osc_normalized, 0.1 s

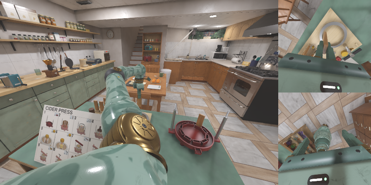R 298 -395 270, 0 1 -100, -57 -82 -1, 110. L 120 799 194, -1 0 -100, 15 -99 0, 11. Base. Head 86 25. Camera 70 92 563, 6 90 -43, 100 -7 0

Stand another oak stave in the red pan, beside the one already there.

[0.000, 0.000, 0.000, 0.000, 0.000, 0.000, -1.00, 0.168, -0.069, 0.033, -0.001, -0.008, 0.136, 1.00, 0.000, 0.000, 0.000, 0.000, 0.000]
